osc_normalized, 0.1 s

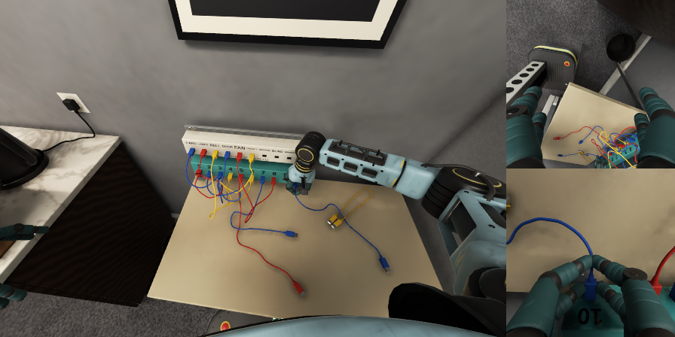R 484 -234 860, 6 -1 -100, 24 97 0, 0, tips 19 -3 131, 19 6 132, -19 13 130, -19 -13 130. L 303 439 1021, 5 -26 -96, 99 16 1, 112, tips 19 66 131, 19 -66 131, -19 -66 131, -19 66 131. Base. Camera 127 -12 1446, 63 -11 -77, -17 -99 0

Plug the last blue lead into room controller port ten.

[0.000, 0.000, 0.000, 0.000, 0.000, 0.000, 1.00, 0.000, -0.119, 0.056, 0.000, 0.138, 0.094, 0.000, 0.112, 0.075, 0.000, -0.113, 0.075, 0.000, 0.000, 0.000, 0.000, 0.000, 0.000, -1.00, 0.000, 0.000, 0.000, 0.000, 0.000, 0.000, 0.000, 0.000, 0.000, 0.000, 0.000, 0.000, 0.000, 0.000, 0.000]
